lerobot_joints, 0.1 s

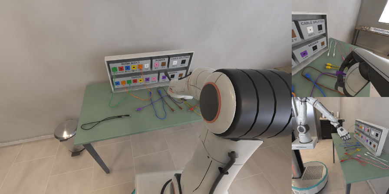R joints 7 6 127 -80 25 130, 638 -127 130, 45 17 -88, 34 -94 -1, 0, tips 24 51 154, 26 81 157, 9 64 88, -15 61 79, -32 60 72. Torso joints 461. Base. Camera 22 148 731, 71 -7 -70, -10 -100 0
{"j1.pos": 7.2, "j2.pos": 5.7, "j3.pos": 126.8, "j4.pos": -79.7, "j5.pos": 25.3, "j6.pos": 130.5, "grip.pos": 0, "thumb_x.pos": 24.1, "thumb_y.pos": 51.0, "thumb_z.pos": 153.7, "index_x.pos": 26.0, "index_y.pos": 81.1, "index_z.pos": 156.6, "middle_x.pos": 9.4, "middle_y.pos": 63.8, "middle_z.pos": 88.5, "ring_x.pos": -14.7, "ring_y.pos": 61.3, "ring_z.pos": 78.9, "little_x.pos": -31.7, "little_y.pos": 59.7, "little_z.pos": 71.7, "t1.pos": 460.9, "forward.pos": 0.0, "left.pos": 0.0, "turn_left.pos": 0.0}

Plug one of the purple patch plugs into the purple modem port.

{"j1.pos": 3.1, "j2.pos": 16.0, "j3.pos": 116.7, "j4.pos": -81.1, "j5.pos": 34.7, "j6.pos": 135.7, "grip.pos": 0, "thumb_x.pos": 28.3, "thumb_y.pos": 75.8, "thumb_z.pos": 139.7, "index_x.pos": 31.2, "index_y.pos": 56.0, "index_z.pos": 139.6, "middle_x.pos": 9.3, "middle_y.pos": 64.3, "middle_z.pos": 88.6, "ring_x.pos": -14.6, "ring_y.pos": 61.2, "ring_z.pos": 78.9, "little_x.pos": -31.1, "little_y.pos": 59.6, "little_z.pos": 71.6, "t1.pos": 460.9, "forward.pos": 0.0, "left.pos": 0.0, "turn_left.pos": 0.0}
